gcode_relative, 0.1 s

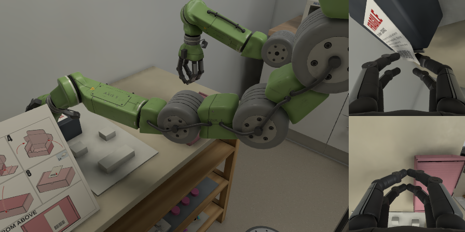R 584 -85 127, 2 0 -100, -100 -1 -2, 0, tips 18 -6 146, 18 7 146, -18 5 146, -18 -8 146. L 785 453 104, 72 30 -62, -65 61 -46, 28, tips 18 22 146, 18 -22 146, -18 -22 146, -18 21 146. Base. Camera -2 667 603, 54 -62 -57, -75 -67 1

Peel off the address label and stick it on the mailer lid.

T2 G91 G1 X1.0 Y-1.7 Z1.3 A2.3 B1.0 C-2.9 S26.3
T2 M100 (thumb) 0.0 2.5 1.7
T2 M100 (index) 0.0 -3.0 1.7
T2 M100 (middle) 0.0 -3.2 1.7
T2 M100 (ring) 0.0 3.2 1.8
